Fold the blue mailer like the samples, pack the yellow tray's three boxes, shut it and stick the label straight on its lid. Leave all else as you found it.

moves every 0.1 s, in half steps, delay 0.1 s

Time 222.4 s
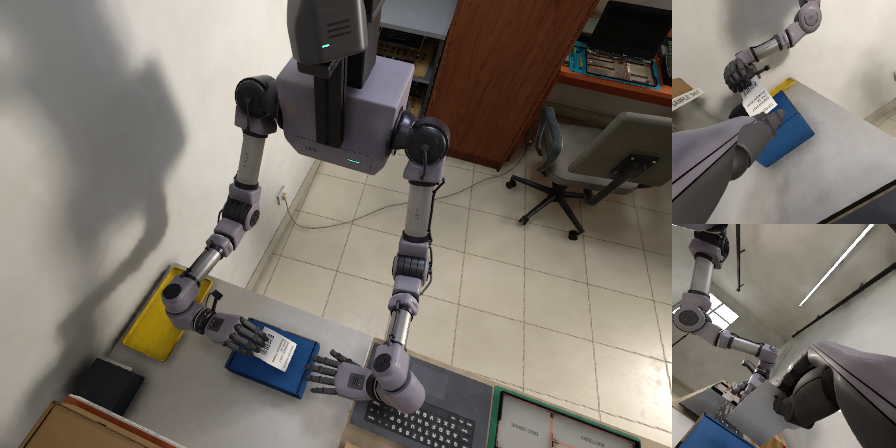C557 R455731312580550466547413483000t515541623i521553625m505552625r489549621l471550609e430723404 L509756293487599504594514470029t556396574i530357597m505347602r480356598l456378585e554722358

hold
hold
hold
R508514498497498502500
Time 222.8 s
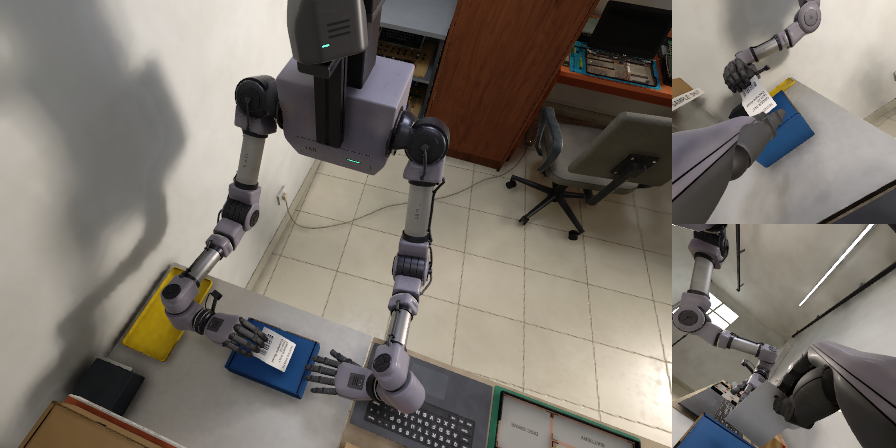C557 R455731311580550466547413483000t515541623i521553625m505552625r489549621l471550609e430723404 L509756293487599504594514470029t556396574i530357597m505347602r480356598l456378585e554722358

R511528496495496503500
R505532497
R492532502498498505500 L497500502
R483530507502500508500 L476502514
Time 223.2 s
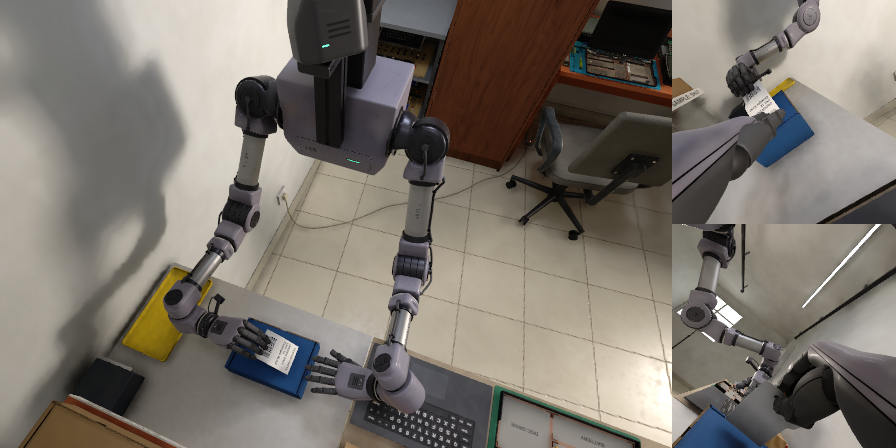C557 R456735311580550467548414486000t515541623i521553625m505552625r489549621l471550609e431722402 L509756293487599504594514470029t556396574i530357597m505347602r480356598l456378585e554722358

R479530507502500508500 L454506524
R479530507503500510500 L442508528
R481528506503500510500 L447512525
R485530506503500510500 L458518519
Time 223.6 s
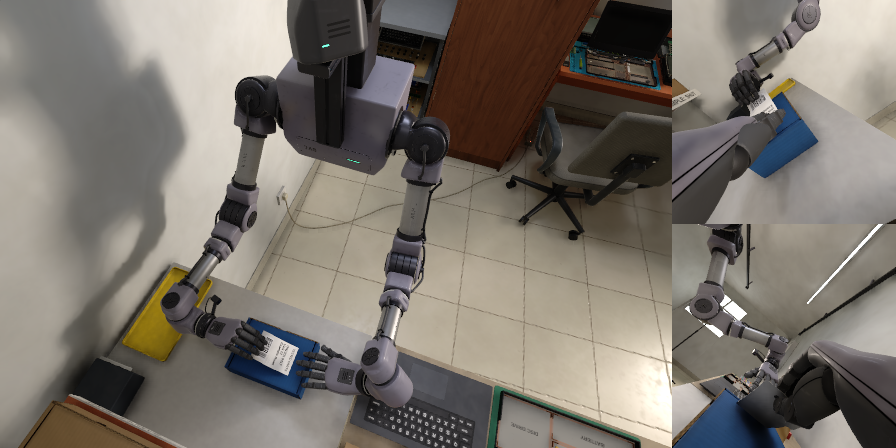C557 R452742312577555467553417485000t515541623i521553625m505552625r489549621l471550609e429721402 L502757297487599504594514470029t556396574i530357597m505347602r480356598l456378585e548723361

R485528506504500507500 L471522514
R490518503503500505500 L483522507
L492520502
L498518501
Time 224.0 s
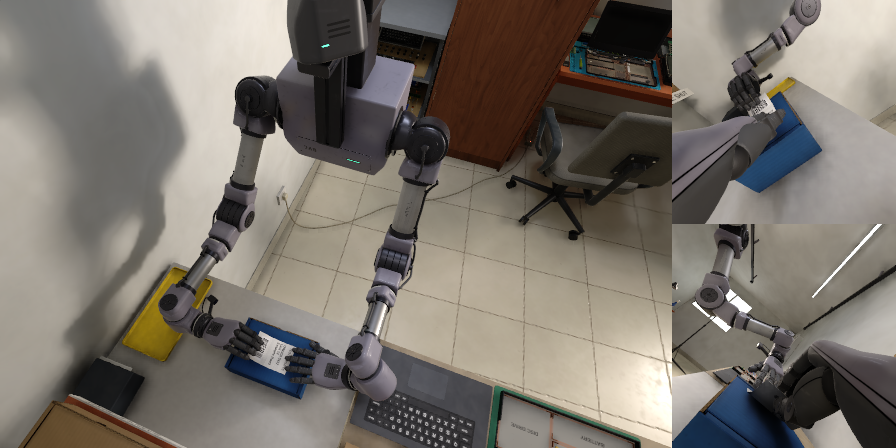C557 R449747313574560469558420484000t515541623i521553625m505552625r489549621l471550609e427720402 L495761300487599505594514470029t556396574i530357597m505347602r480356598l456378585e542724364

L498518501
Lm500502503
hold
Li500499500m500504505r500501502
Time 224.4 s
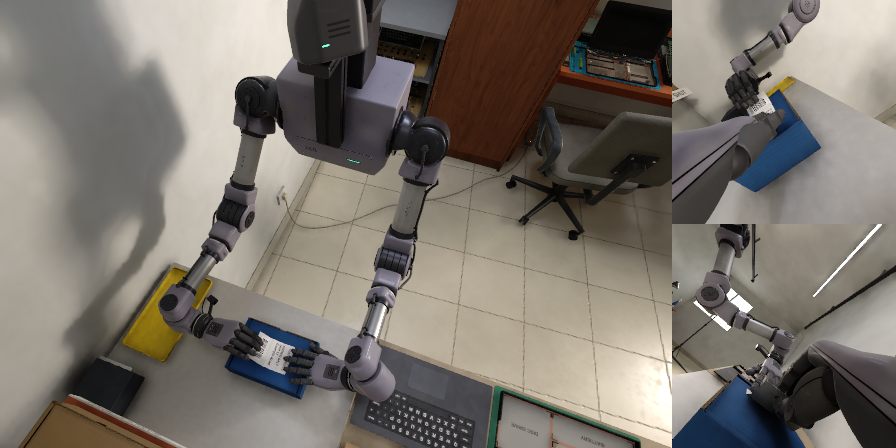C557 R449747313574560469558420484000t515541623i521552624m505552625r489549621l471550609e427720402 L494763300485599505594515470031t556396574i530357596m505344599r480354596l456378585e542724365

L499506503
Li500500501m500505506r500502502
Li500501501r500501500
R499500503 Li500501500
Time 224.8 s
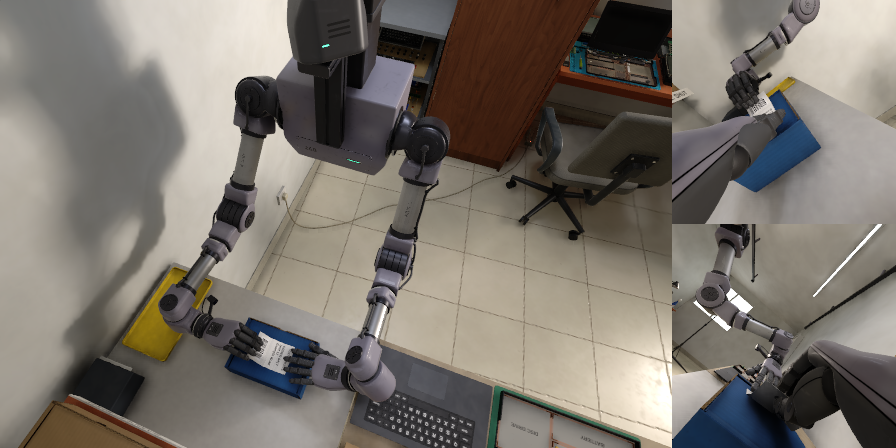C557 R449747313574560469558420484000t515541623i521552624m505552625r489549621l471550609e427720402 L494763300485599504594516470031t556396574i530356596m505344599r480354596l456378585e542725365

Li500504504r500502503
L501506502i500500499m500505506
Li500499498
Lm500505505r500502502
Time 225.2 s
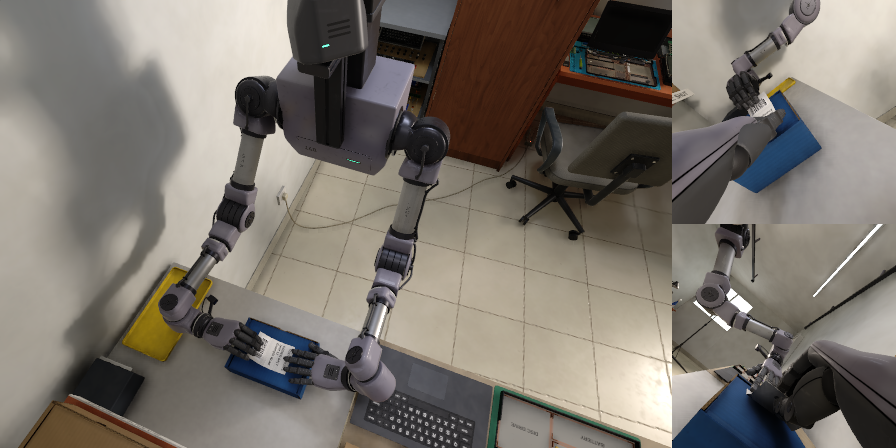C557 R449747313574560469558420484000t515541623i521552624m505552625r489549621l471550609e427721402 L494763300484599505594516470030t556396574i530358599m505345600r480355597l456378585e542724365

Li500499497r500503503
Rt501503499i500498499m500497499l500499500 Li500499497m500506506r500502502
Rt500501500i500501500m500499500l500499500 Li500499496m500506507
Rt500499500m500501500r500501500l500501500 Lm500506507
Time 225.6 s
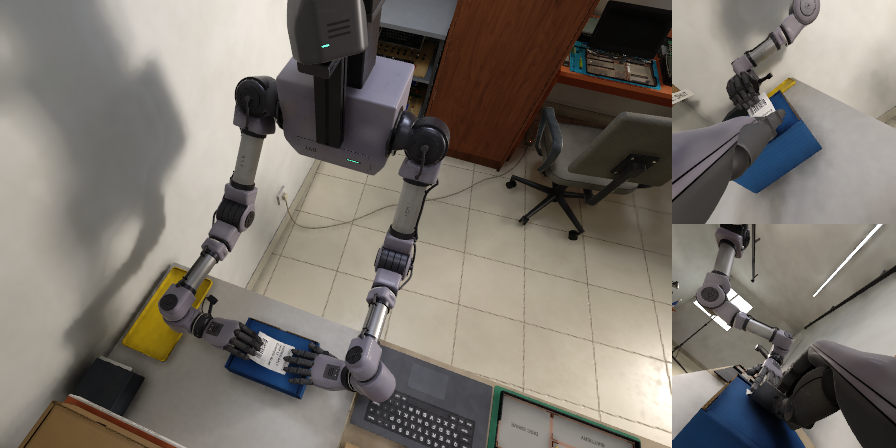C557 R449747313574560469558420484000t515541623i521552624m505552625r489549621l471550610e427721402 L494763300484599505594517470029t556396574i530358599m505346600r480355598l456378585e542724365

Rt500499500i500501500
Rt500499500i500501500m500502500r500502500l499503500 Li500499500m500507508
Rt500498500i500502500m500502500r500502500
Rt500494500i500505500m500505500r499506500l499504500 Lm500508508
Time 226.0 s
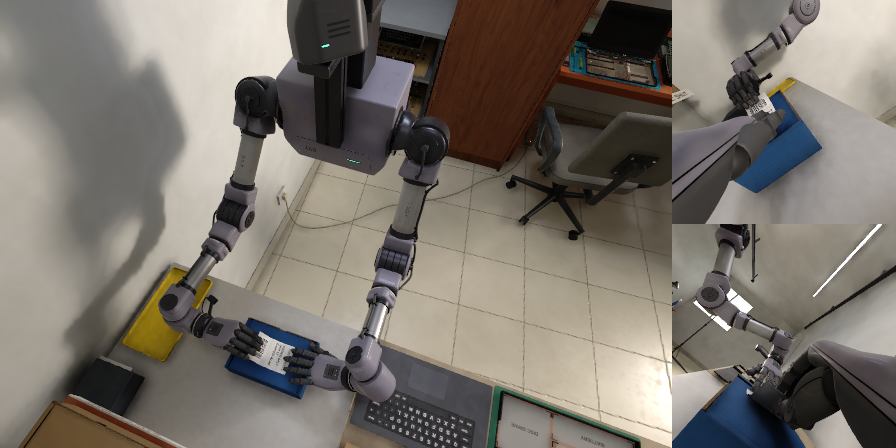C557 R449747313574560469558420484000t514539624i521554624m505553625r489550621l471551609e427721402 L494763300484599504594516470030t555396574i530356595m505345600r480355597l456378585e542724365

Rt500491501i501507501m500508500r499508500l498509500 Lm500508508
Rt501490501r499509501l498507500 Li500501501
Rt501492500i500504501r499507501 Lm500508509
Rt501495500l499505500
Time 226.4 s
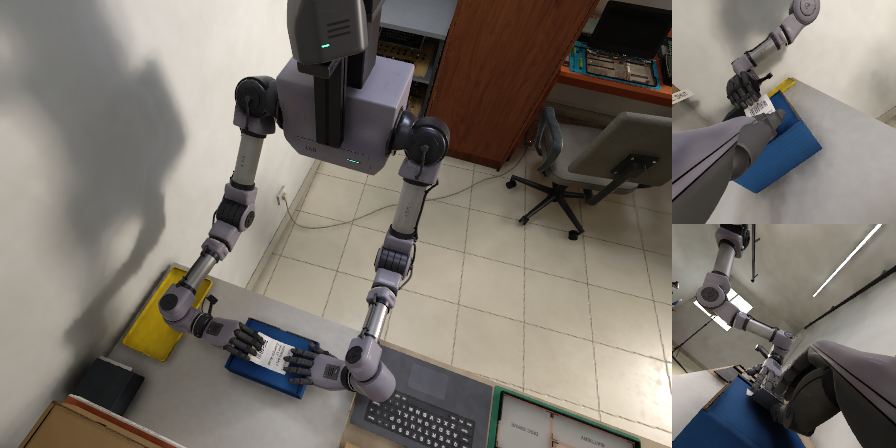C557 R449747313574560469558420484015t515531624i522560625m505561625r488558621l469559609e427721402 L494763300484599505594516470030t555396574i530356597m505346601r480355597l456378585e542724365

hold
Lm500509509
Rt501501500
Lm500509509
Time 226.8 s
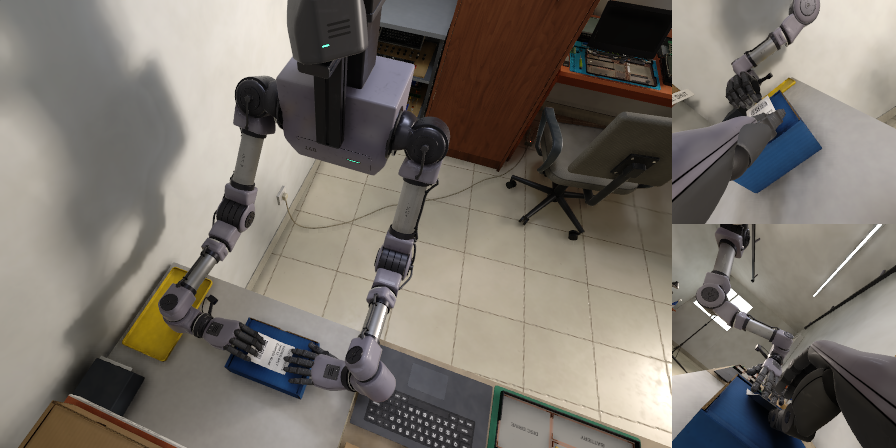C557 R449747313574560469558420484021t515526624i522562625m505562625r488562622l468564609e427721402 L494763300484599505594517470030t555396574i530357597m505346601r480355598l456378585e542724365

Rt500503500 Lr500502501
Lm500509510
R495500503t500503500
R483500507
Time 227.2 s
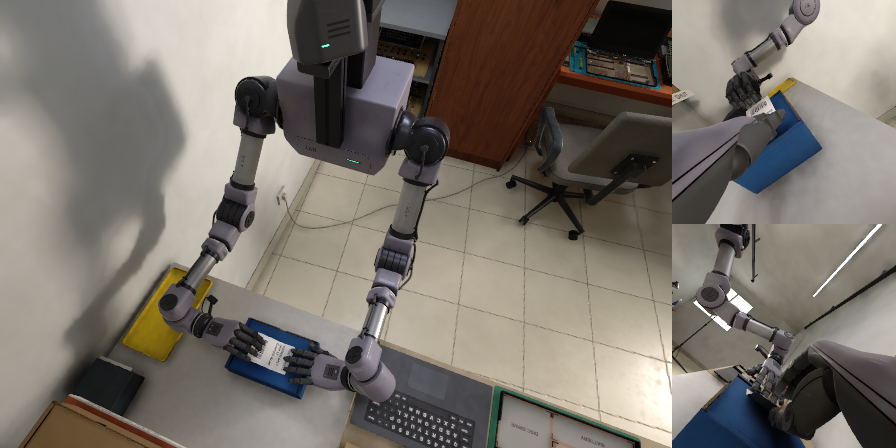C557 R449747313574560469558420484019t515528624i522562625m505562625r488562622l468564609e427721402 L494763300484599505594517470030t555396574i530357597m505346601r480356597l456378585e542724365

R474498510t500502500 Lm500510510r500500501
R467496514 Lm500510510
R460496515501500502500t500501500 Lr500501501
R451498518505500504500 Lm500511511r500502502
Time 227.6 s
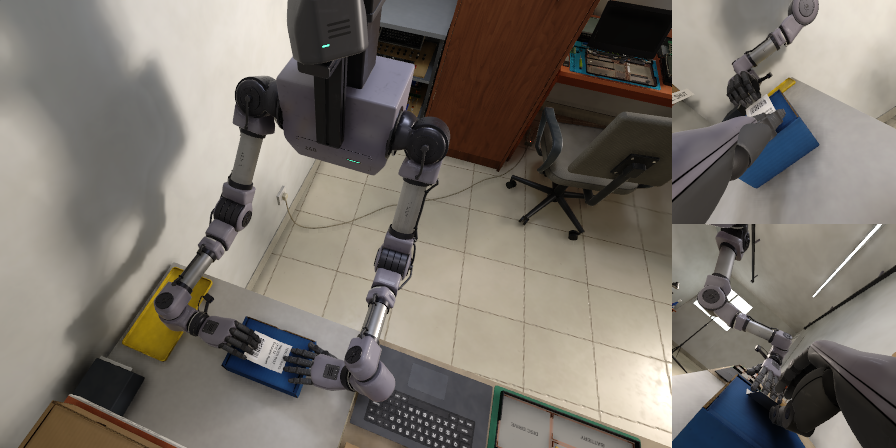C557 R445747315574560469558420484016t515531625i522562625m505562625r488562622l468564609e425720403 L494763300484599505594516470030t555396574i530357597m505345600r480355597l456378585e542724365

R443500520509502509500
R435500523515504510500 Lm500511511r500503503
R445500517515502510500 Lm500511511
R471500509 Lm500512512
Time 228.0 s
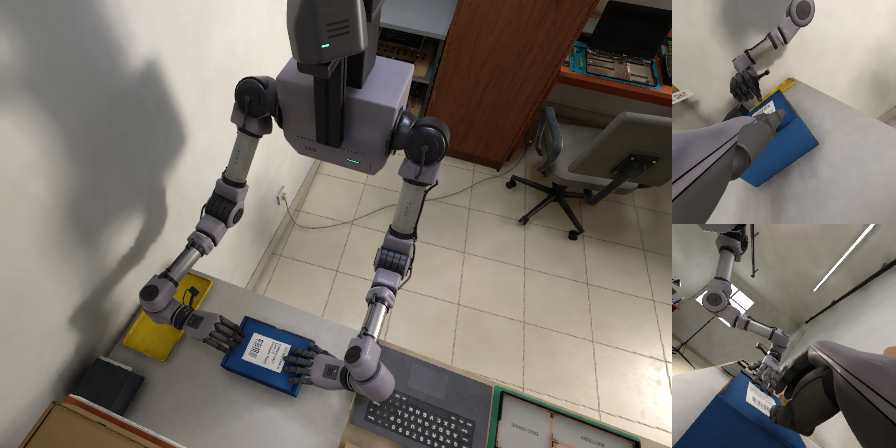C557 R433747319570565471561424478016t515531624i522562625m505562625r488562622l468564609e418719405 L493763300484599505594516470030t555396574i530357597m505346601r480356598l456378585e542724365

Lr500503503
hold
Lr500503503
R502500499
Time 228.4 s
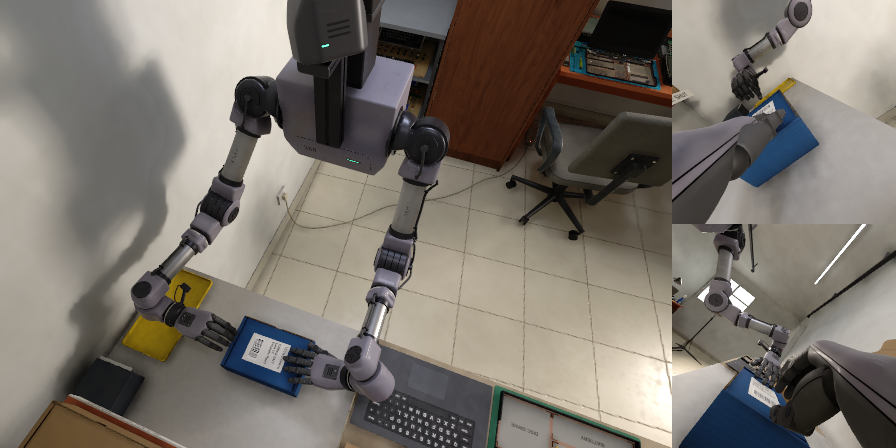C557 R429747320568568474563427475016t515531624i522562625m505562625r488562622l468564609e416718405 L493763300484599505594517470029t555396574i530357597m505346601r480357598l456378585e542724365

R500504500
R490524508501500502500 Lm500512512r500502503
R481546515502502503500
R476558518503502505500
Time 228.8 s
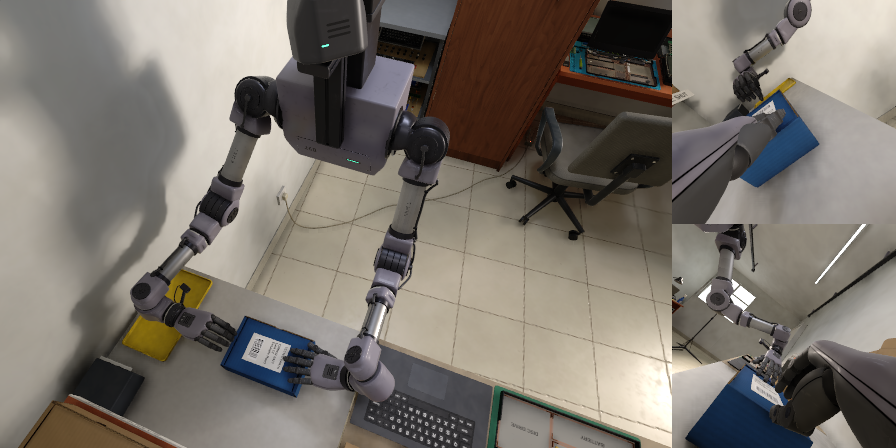C557 R428750321568569474564427475016t515531624i522562625m505562625r488562622l468564609e415717405 L493763300484599504594517470029t555396574i530357597m505346601r480356598l456378585e542724365

R478554514 L504508503r500500501
R492536507 L490508506
R508526502502500503500 L473508513m500512512
R516522500i499488498 L461510517r500499499
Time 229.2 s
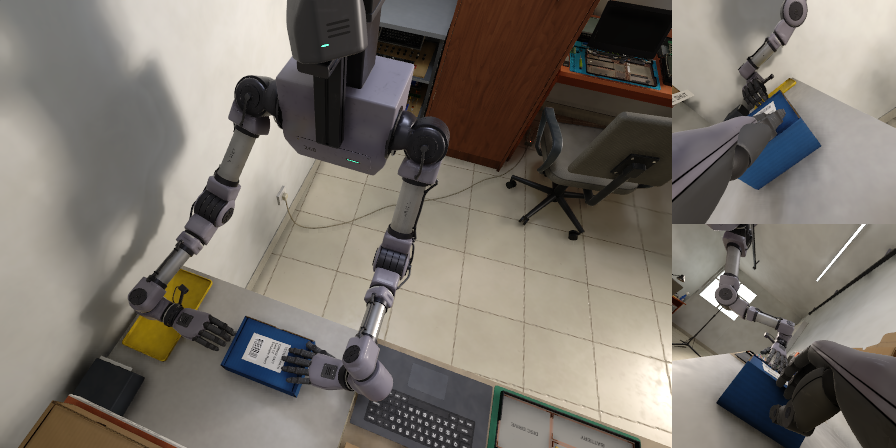C557 R424758323567569474564428475021t515531624i523572627m505562625r488562622l468564609e413715403 L492763300484599504594517470029t555396574i530357597m505348603r480356599l456378585e541724365

Ri499486497 L457512522r500498497
Ri499484496 L461512520m500509509
R516520500i498482496 L462512521
Ri498480495 L459510521m500509508r500499498
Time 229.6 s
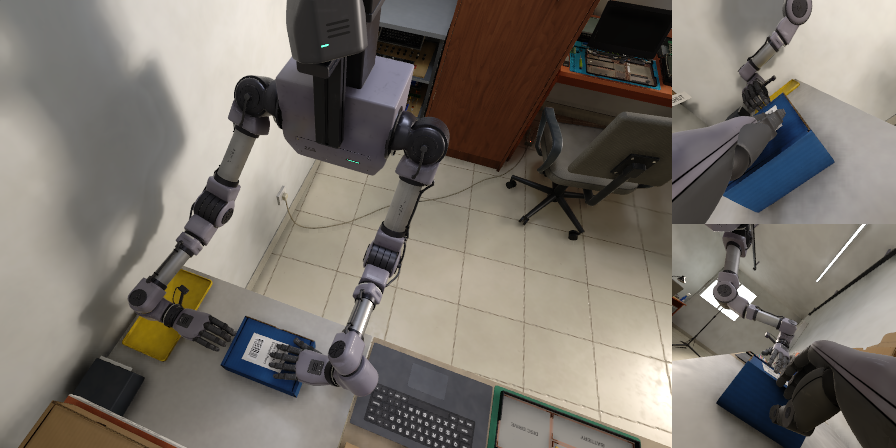C557 R424758322568569474564428475021t515531624i523572627m505562625r488562622l468564609e413714402 L483763303483598505594518470028t555396574i530357597m505348604r480357600l456378585e535724367

Ri498479495 L459510521
Ri498478494 L459512521m500508508r500498497
Ri498476494 L459512521
Ri498475493 L456514520501502493500r500497495
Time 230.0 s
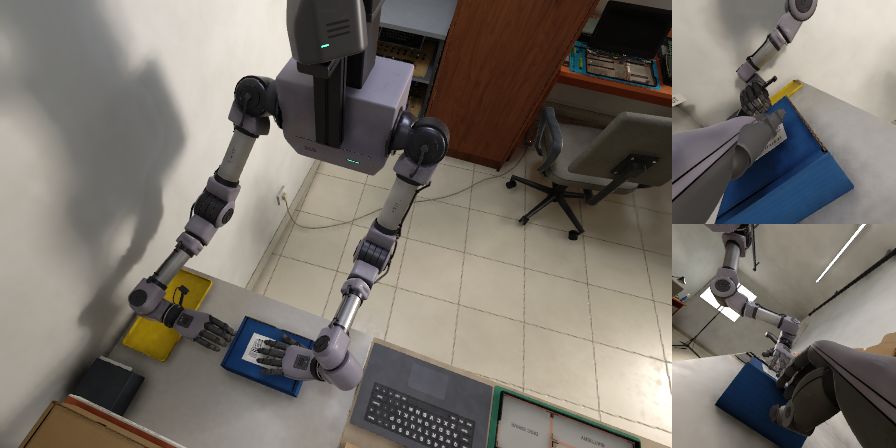C557 R424757322568569474564427475020t515531624i523570626m505562625r488562622l468564609e413714402 L474763306483598505594518470028t555396574i530357597m505348604r480357600l456378585e528723369

R511524503501502506500i498474492 L460516518503504496500m500507507r500497495
Ri498473491 L477516513r500497495
Ri498472491 Lm500506506r500498495
Ri498471490 Lr500498495
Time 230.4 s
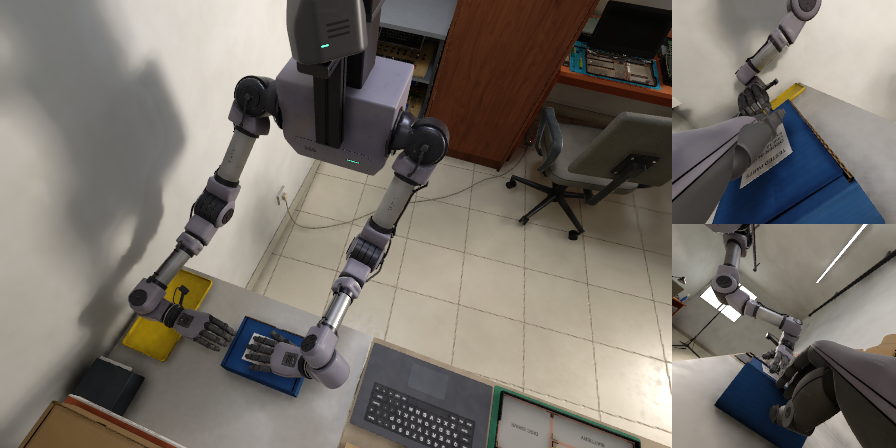C557 R425757322568568474564427476019t515531624i522569627m505562625r488562622l468564609e413715402 L466764308480598506593521469029t555396574i530357597m505348603r480356599l456378585e523721370

Ri498471489 Lm500506506r500499497
R507524505i497470489 L503506505m500506506r500499500
R501510513504506507500i497469488 L507490505r500500502
R493494524505510509500i497469488 L514472504
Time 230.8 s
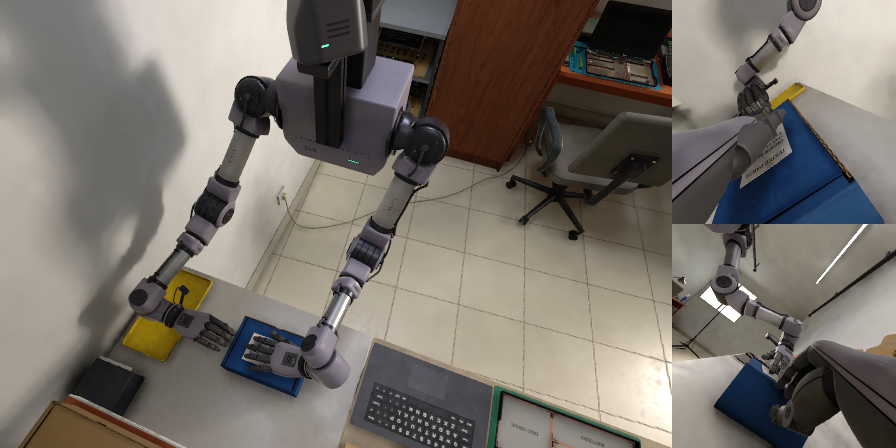C557 R425757322568568474564427476019t515531625i522567626m505562625r488562622l468564609e413715403 L467763308481598507593520469029t555396574i530357597m505348603r480354595l456378585e523721370

R497476536507516512500i498470487 L531466510500494496500m500504505
R509454536505524513500i500498499 L545468516502486499500m500499500r500501501
R522440536504528511500i501518508 L566472520504480503500m500495495
R528438537505532509500i502521509 L581474526507476505500m500496495
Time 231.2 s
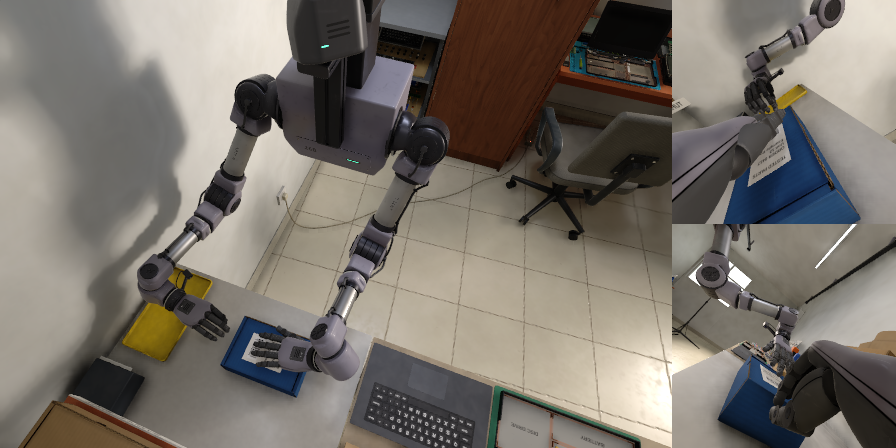C557 R425751329558575468565434464007t515530625i520543618m505562625r488562622l468564609e414724419 L474757310482598506595519475027t555396574i530357597m505351607r480355598l456378585e525724373

R527436544507534508500i501515505 L592476533508470507500m500497496
R529440548506536506500 L591478536507470508500
R529444548505536504500 L588476535507470508500
R529444548503534505500 L587474534507470508500
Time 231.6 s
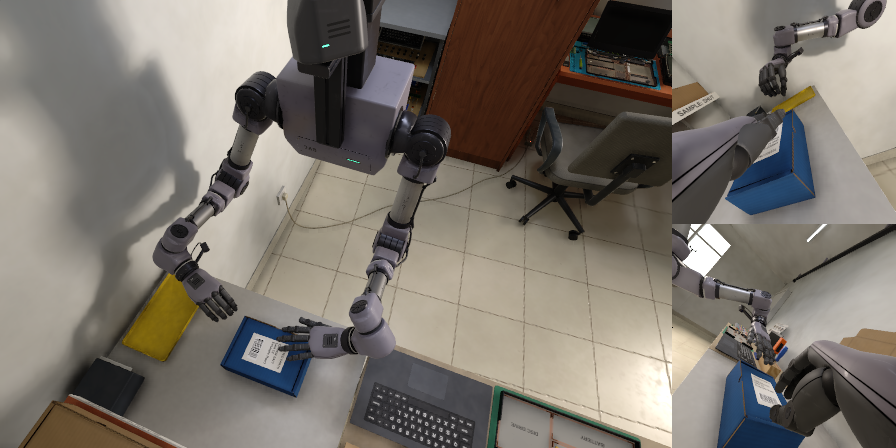C557 R429738337545580459558439446016t515531625i522562625m505562625r488562622l468564609e416730441 L492751317475597506597525496029t555396574i530357597m505347603r480355598l456378585e543733383

R524458535502526503500 L587474534508470510500
R513480516 L585476533508470510500
R504496503 L562480525506478506500
L526490510502490503500
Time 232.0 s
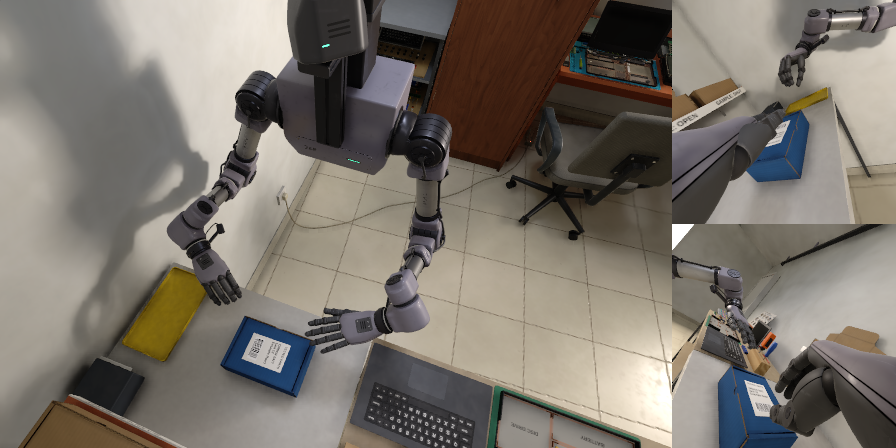C557 R433731343537581454550441437016t515531624i522562625m505562625r488562622l468564609e421731453 L509746324469595504594530518029t555396574i530357597m505347602r480355598l456378585e572734393

hold
hold
hold
hold
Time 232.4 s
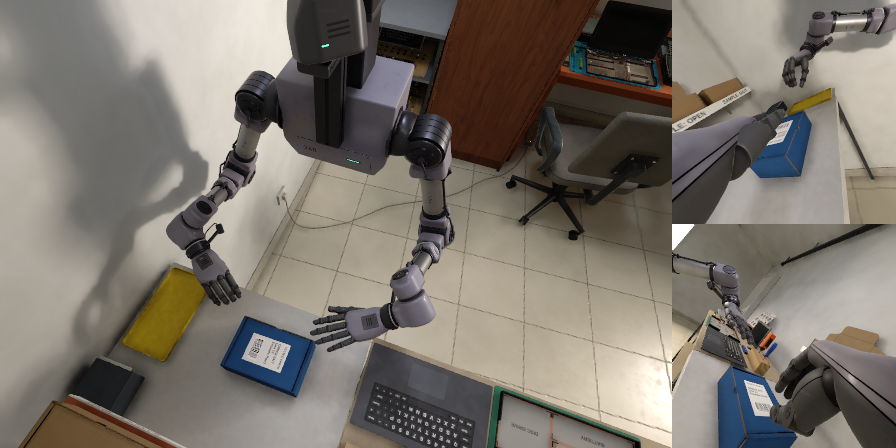C557 R433731343537581454551441437016t515531624i522562625m505562625r488562622l468564609e420731453 L510745325468595504593531520029t555396574i530357597m505347602r480355598l456378585e579733395

hold
hold
hold
hold
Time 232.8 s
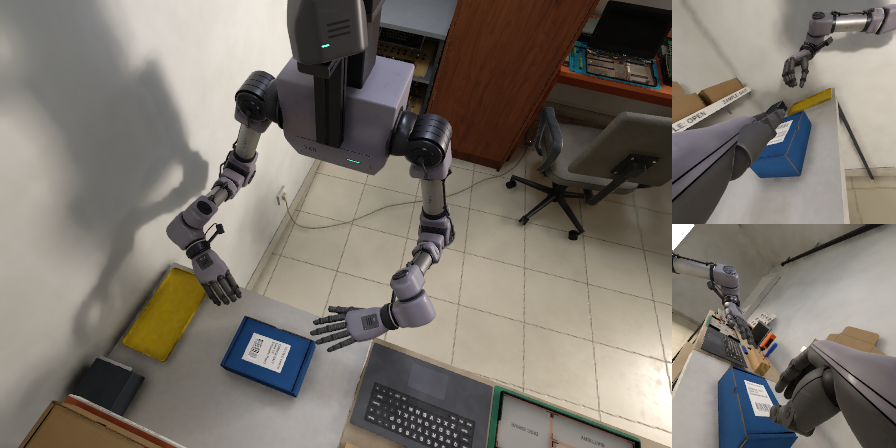C557 R433731343537581454551441437016t515531624i522562625m505562625r488562622l468564609e420731453 L510745325468595504593531520029t555396574i530357597m505347602r480355598l456378585e579733395

hold
hold
hold
hold
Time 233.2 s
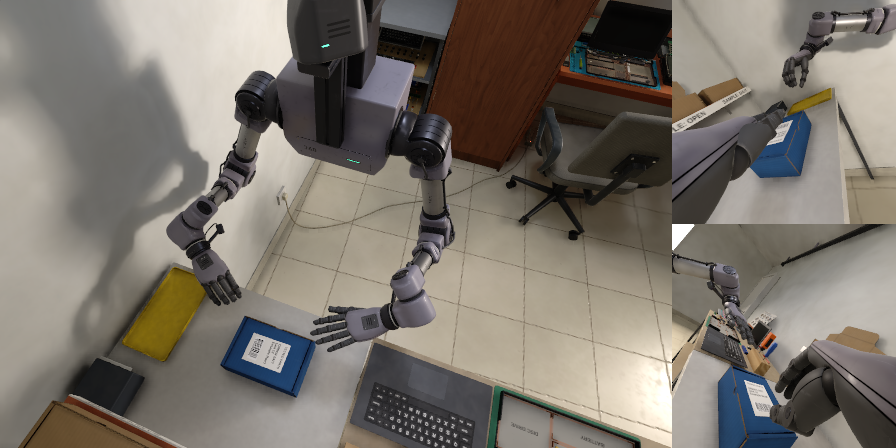C557 R433731343537581454551441437016t515531624i522562625m505562625r488562622l468564609e420731453 L510745325468595504593531520029t555396574i530357597m505347602r480355598l456378585e579733395

hold
hold
hold
hold
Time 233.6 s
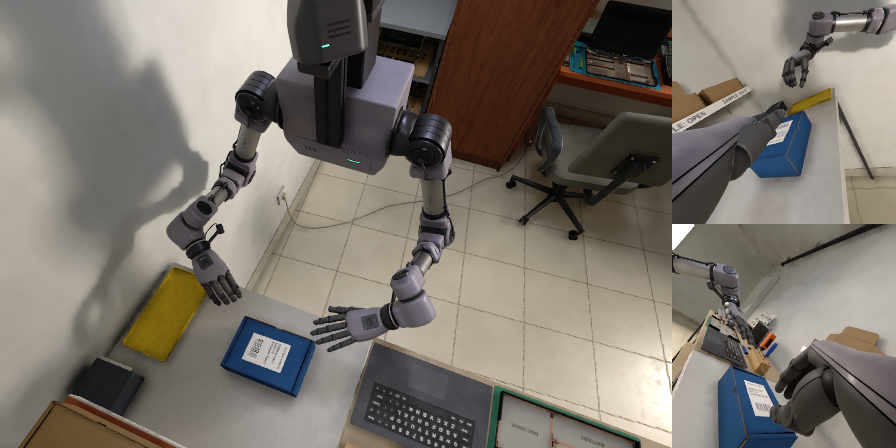C557 R433731343537581454551441437016t515531624i522562625m505562625r488562622l468564609e420731453 L510745325468595504593531520029t555396574i530357597m505347602r480355598l456378585e579733395

done
